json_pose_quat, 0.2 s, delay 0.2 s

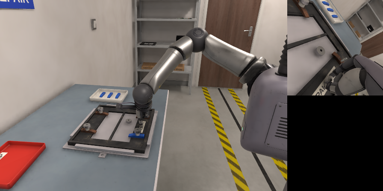R 494 -78 24, 0 0 -100, 37 -93 0, 4, tips 13 27 104, 13 49 106, 6 38 53, -9 36 47. Base. Camera 178 555 458, 40 -83 -40, -90 -44 0
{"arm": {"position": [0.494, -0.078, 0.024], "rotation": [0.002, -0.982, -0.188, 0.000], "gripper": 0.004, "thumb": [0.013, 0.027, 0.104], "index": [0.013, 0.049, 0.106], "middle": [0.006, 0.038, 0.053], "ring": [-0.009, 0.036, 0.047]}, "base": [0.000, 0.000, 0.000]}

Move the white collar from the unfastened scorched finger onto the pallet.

{"arm": {"position": [0.494, -0.078, 0.020], "rotation": [0.002, -0.982, -0.189, 0.000], "gripper": 0.000, "thumb": [0.014, 0.035, 0.102], "index": [0.015, 0.039, 0.103]}}
